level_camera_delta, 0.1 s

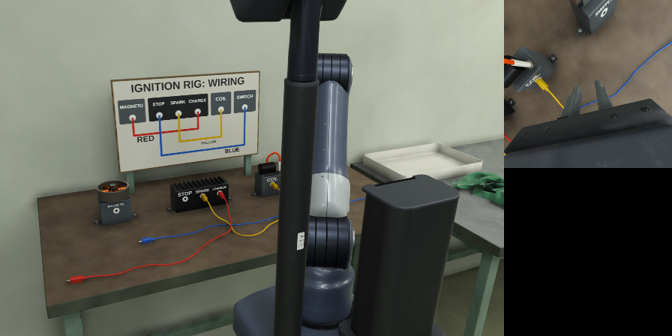R 200 592 1423, 0 94 35, 100 1 -2, 28. Base. Camera 688, 1 37 93, 100 -2 0

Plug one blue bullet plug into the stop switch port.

R535501508500519500500 B500500500
